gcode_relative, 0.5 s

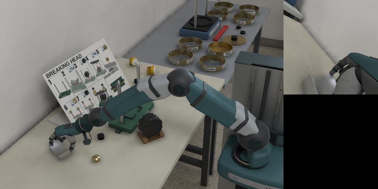R 297 -720 35, 10 -33 -94, 28 -90 34, 43, tips 13 7 124, 15 86 125, 7 43 74. Base. Camera 1107 116 1013, -73 -40 -56, -45 89 -5

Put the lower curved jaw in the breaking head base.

G91 G1 X30.7 Y-8.4 Z0.6 A0.2 B-0.1 C2.2 S39.8
M100 (thumb) 2.4 1.5 0.3
